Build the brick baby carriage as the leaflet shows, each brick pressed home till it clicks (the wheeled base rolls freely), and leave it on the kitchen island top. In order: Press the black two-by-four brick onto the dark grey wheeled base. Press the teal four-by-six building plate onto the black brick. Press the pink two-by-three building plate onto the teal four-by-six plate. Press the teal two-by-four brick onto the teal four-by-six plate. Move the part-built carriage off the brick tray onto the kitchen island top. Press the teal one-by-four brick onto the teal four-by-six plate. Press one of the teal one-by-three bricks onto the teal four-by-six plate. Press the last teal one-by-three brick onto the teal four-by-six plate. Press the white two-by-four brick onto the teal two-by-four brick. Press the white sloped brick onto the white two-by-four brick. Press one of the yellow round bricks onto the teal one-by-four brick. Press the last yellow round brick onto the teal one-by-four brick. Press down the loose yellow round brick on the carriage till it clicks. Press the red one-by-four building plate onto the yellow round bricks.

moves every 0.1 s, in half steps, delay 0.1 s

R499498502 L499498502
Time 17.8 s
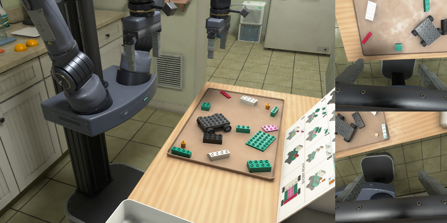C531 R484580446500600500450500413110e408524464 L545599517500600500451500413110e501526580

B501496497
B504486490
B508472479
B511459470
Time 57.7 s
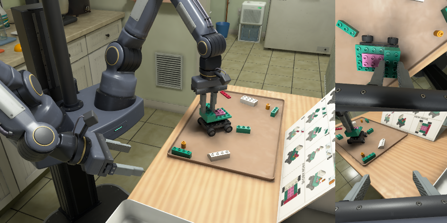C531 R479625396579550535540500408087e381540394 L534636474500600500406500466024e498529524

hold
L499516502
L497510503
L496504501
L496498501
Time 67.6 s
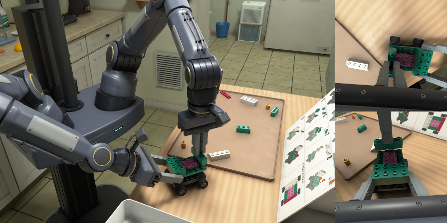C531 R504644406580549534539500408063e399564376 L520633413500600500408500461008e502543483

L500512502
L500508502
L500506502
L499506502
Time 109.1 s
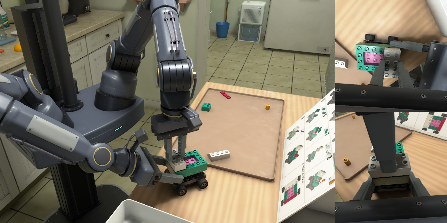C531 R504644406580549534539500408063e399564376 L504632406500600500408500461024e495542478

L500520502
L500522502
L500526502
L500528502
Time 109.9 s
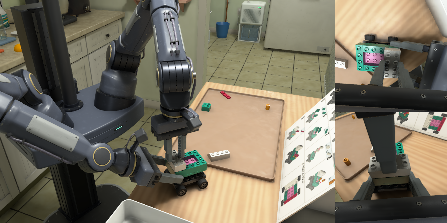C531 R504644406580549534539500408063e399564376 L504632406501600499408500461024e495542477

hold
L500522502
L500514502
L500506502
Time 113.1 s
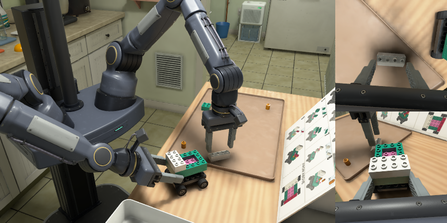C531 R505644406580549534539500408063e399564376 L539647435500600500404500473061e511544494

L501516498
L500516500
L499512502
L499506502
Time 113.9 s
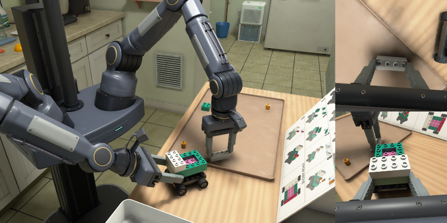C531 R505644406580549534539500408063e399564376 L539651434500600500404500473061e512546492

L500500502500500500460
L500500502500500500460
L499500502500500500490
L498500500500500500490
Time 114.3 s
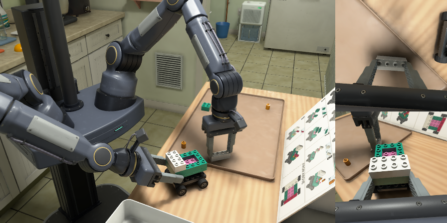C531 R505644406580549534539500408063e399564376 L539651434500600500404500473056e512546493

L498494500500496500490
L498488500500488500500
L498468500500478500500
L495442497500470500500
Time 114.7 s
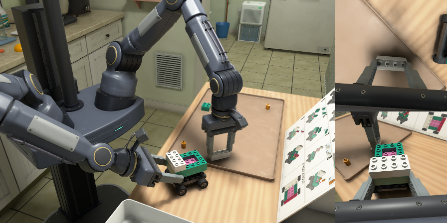C531 R505644406580549534539500408063e399564376 L539649435500600500406500467056e512545493

L490422494500464500500
L487414491500462500500
L480416486500462500500
L475424481500462500500
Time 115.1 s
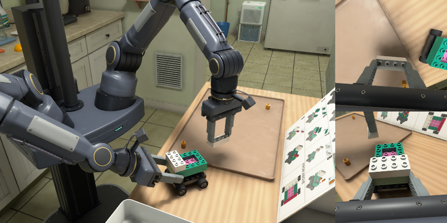C531 R505644406580549534539500408063e399564376 L537633433500600500417500444056e506539495

L470442478500460500500
L465466473500460500500
L460486468500462500500
L455496466500462500500
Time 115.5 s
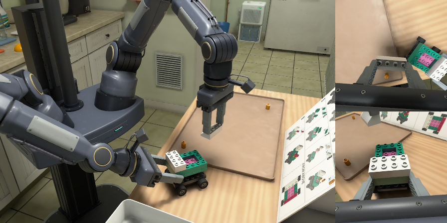C531 R505644406580549534539500408063e399564376 L530623427500600500437500422056e500536494

L452500464500462500500e485504473
L450500463500462500500
L452498464500464500500
L452498462500462500500
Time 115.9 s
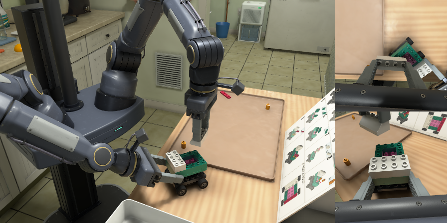C531 R505644406580549534539500408063e399564376 L520623419500600501461501408056e496536489

L457500465498462500500
L458500469498462500500
L463498474500462500500
L467498475500462500500
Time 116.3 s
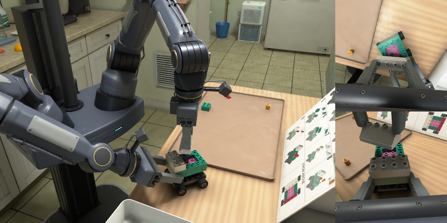C531 R505644406580549534539500408063e399564376 L511623412500600500488500401056e491536483

L475500479500462500500
L480500486500462500500
L486498491498462500500
L491498496498462500500
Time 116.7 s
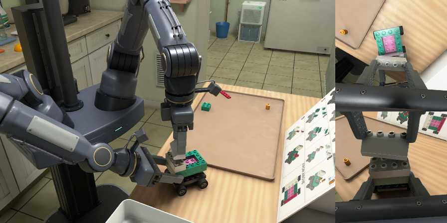C531 R505644406580549534539500408063e399564376 L506623407500600501517501401056e486537478

L494498499500466500500
L496502501500474500500
L498504500500484500500
L500510502
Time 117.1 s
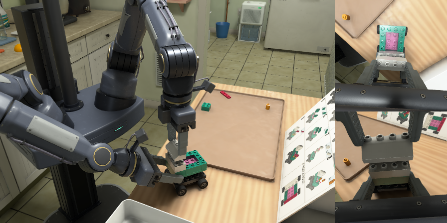C531 R504644406580549534539500408063e399564376 L505623407499600500538500408056e484537477

L500510502
L500508502
hold
hold
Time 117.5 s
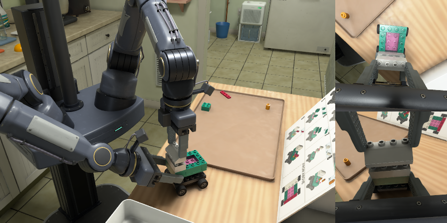C531 R504644406580549534539500408063e399564376 L505625406500600500539500408056e484537476

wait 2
L499502504
L499506504
L499508504
L501508504
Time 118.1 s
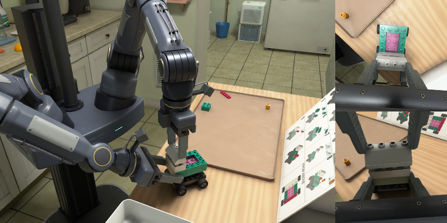C531 R504644406580549534539500408063e399564376 L505626407500600500539500408056e484537476

L500504502
L502500501
L500500502
L499500504
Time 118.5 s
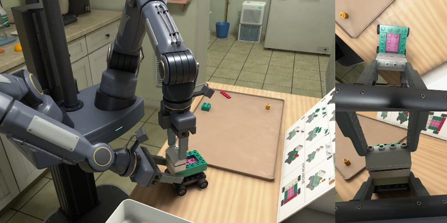C531 R505644406580549534539500408063e399564376 L505627407499600500539501408056e484538476

L497500503
L496502501
L498504500
L500510502
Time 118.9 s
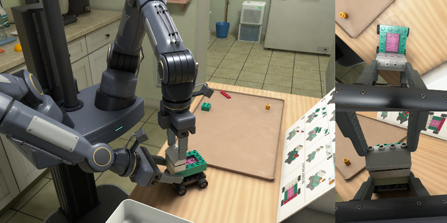C531 R504644406580549534539500408063e399564376 L505627407500600500539500408056e484537476

L500512502500500500500
L500514502
L500518502
L500520502
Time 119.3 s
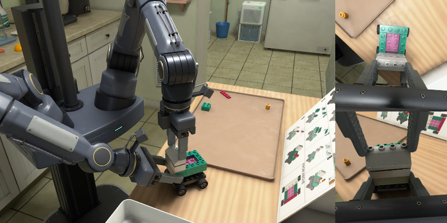C531 R504644406580549534539500408063e399564376 L505627407500600500539500408056e484538476

L500522502
L500524502
L500524502500500498500
L500526502
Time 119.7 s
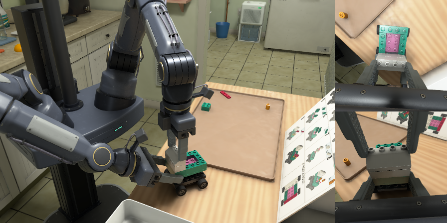C531 R504644406580549534539500408063e399564376 L505628407500600500539500408056e484538475

L499528502
L500530502500500500500
hold
hold
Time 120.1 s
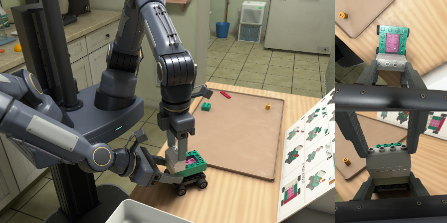C531 R504644406580549534539500408063e399564376 L505628407501600501539500408056e483538475

hold
hold
L500530502
hold
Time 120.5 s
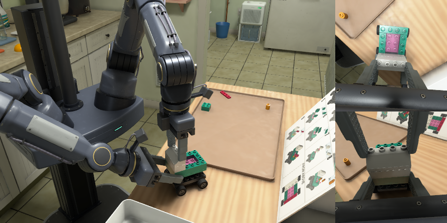C531 R504644406580549534539500408063e399564376 L505628407501600500539500408056e483538475

hold
hold
L500532502500500500500
L500534502498500499500
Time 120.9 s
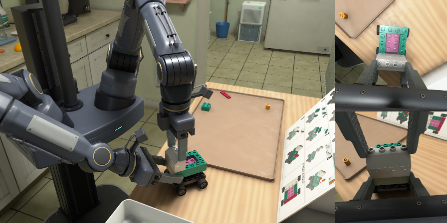C531 R504644406580549534539500408063e399564376 L505628407501600500539500408056e483538475

L501536504
L501536504496500499500
hold
hold
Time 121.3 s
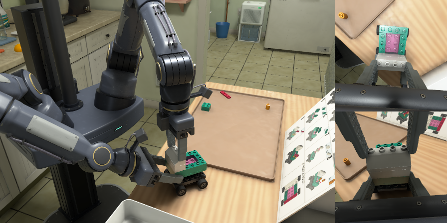C531 R504644406580549534539500408063e399564376 L505628407502600500539499408056e483538475

L500536502498500499500
hold
hold
L500536502497500497500
L500538502499500494500
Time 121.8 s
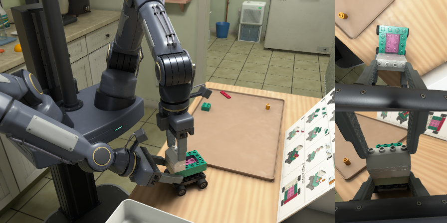C531 R504644406580549534539500408063e399564376 L505628407502600500539499408056e483538475

hold
hold
L500538502499500502500
L502538501501500506500
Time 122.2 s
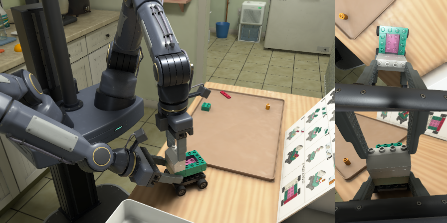C531 R504644406580549534539500408063e399564375 L505628407504600501539499408056e482538475

hold
hold
L501538504497500503500
L501538504495500503500
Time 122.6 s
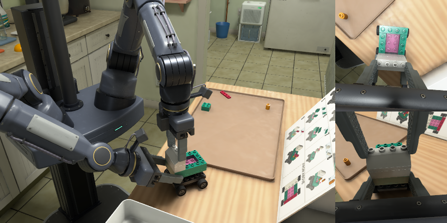C531 R504644406580550534539500408063e399564376 L505628407502600501539500408056e483538475

L501538504495500503500
hold
L501538504495500497500
L501538504494500493500
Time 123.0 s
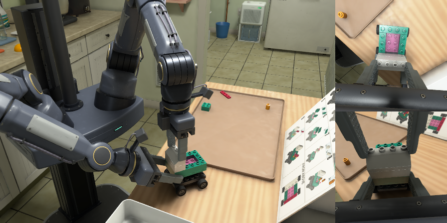C531 R504644406580550534539500408063e399564376 L505628407500600499539499408056e484538476

hold
L500538502
L500538502498500499500
L500538502500500500500
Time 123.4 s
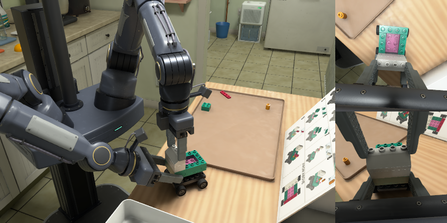C531 R504644406580550533539499408063e399564375 L505628407502600499539498408056e483537476

hold
hold
hold
L500526502
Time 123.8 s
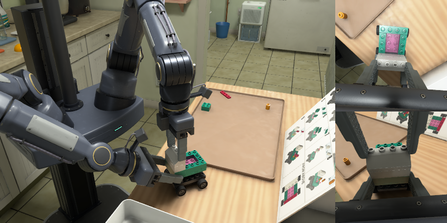C531 R504644406580550534539500408063e399564376 L505628407502600500539499408056e483538475

L500514502
L500504502
L499494502
L499492502
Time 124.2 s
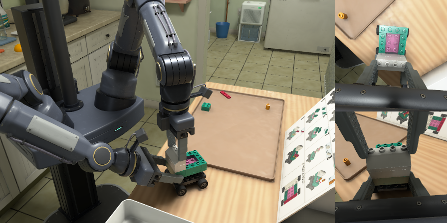C531 R504644406580549534539500408063e399564376 L505628407502600500539499408056e483537476

hold
hold
L499500502500500500500
L499506502
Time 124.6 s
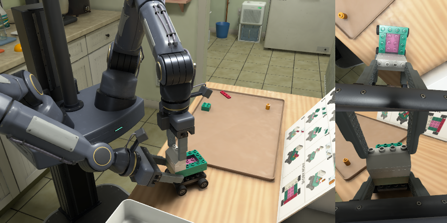C531 R505643406580549534539499408063e398564375 L505627407502600499540498408056e483537476

L500512502
L500516502
L500522502
L500526502
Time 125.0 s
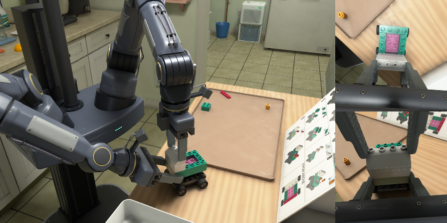C531 R504644406580549534539500408063e399564376 L505628407502600499540499408056e483537476

L501532504
L501536504
L501538504
L501542504
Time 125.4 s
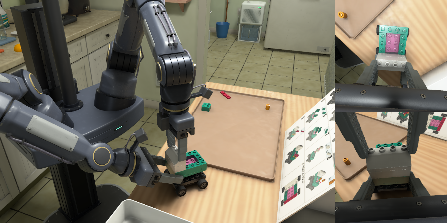C531 R504644406580550534539500408063e399564376 L505628406502600500539499408056e483538475

hold
hold
hold
L501544504502500500500
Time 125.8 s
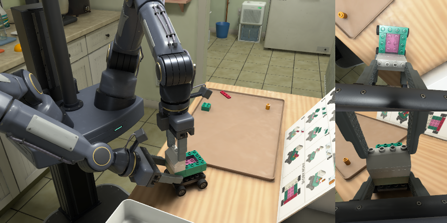C531 R504644406580550534539500408063e399564376 L505628406502600500539499408056e483538475

hold
hold
L501546504
hold
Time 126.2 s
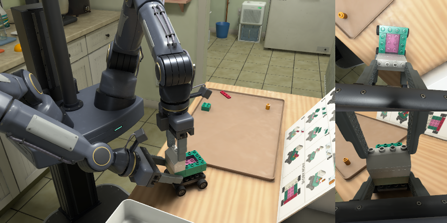C531 R504644406580550534539500408063e399564376 L505628406502600500539499408056e483538475

L501546504502500501500
hold
hold
L501544504
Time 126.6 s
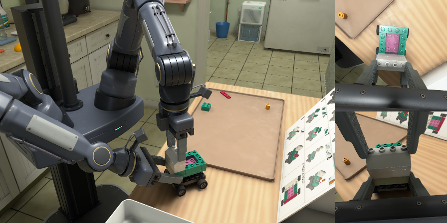C531 R504644406580550534539500408063e399564376 L505628406502600500539499408056e483538475

L501534504
L501520504
L501510504
L501500504502500501510
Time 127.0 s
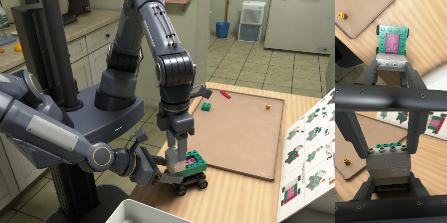C531 R504644406580549534539500408063e399564376 L505628406502600500539500408056e483538475

L499498502502500500507
hold
hold
hold
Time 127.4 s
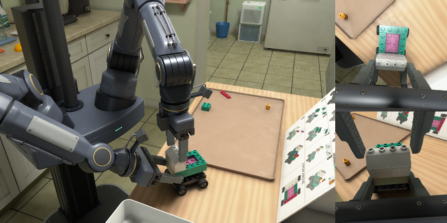C531 R504644406580549534539500408063e399564376 L505627406502600501539500408066e482538475

L501494504
L501484506
L507472511
L515468519500500500460
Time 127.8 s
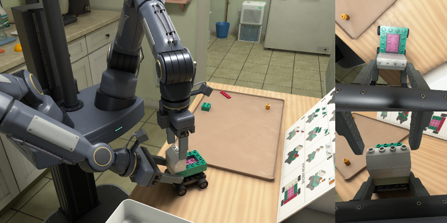C531 R504644406580549534539500408063e399564376 L505625407502600501539500408063e482537476

L529476534500500500460
L542488548500502500465
L553496559500504502500
L559500566500506500500
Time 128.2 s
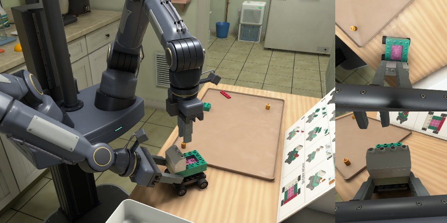C531 R504644406580549534539500408063e399564376 L512621414502600501538500408014e484534481

L562500572500508500500
L560500570500508500500
L562500570500510500500
L561500568500512500500
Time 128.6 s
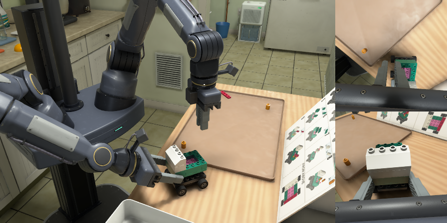C531 R505644406580549534539500408063e399564376 L525621429502600501533500406014e489531491

L561498568500514500500
L559498568500516500500
L560500570500518500500
L560500570500518500500
